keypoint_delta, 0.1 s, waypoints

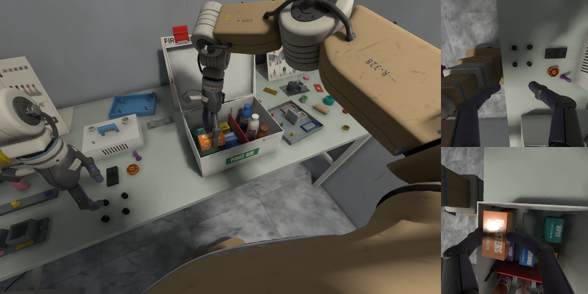R -42 428 387, -13 96 -27, -40 20 90, 38, tips 0 -61 146, 0 -6 135. L -293 393 170, 0 100 0, -38 0 92, 49, tips 0 33 146, 0 -32 146. Base. Camera 566, 0 80 61, 100 0 0

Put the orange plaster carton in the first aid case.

R502595494494503515506496487t500509501i500490492 L500500500502500497499500505t500500500i500500500 B500500500
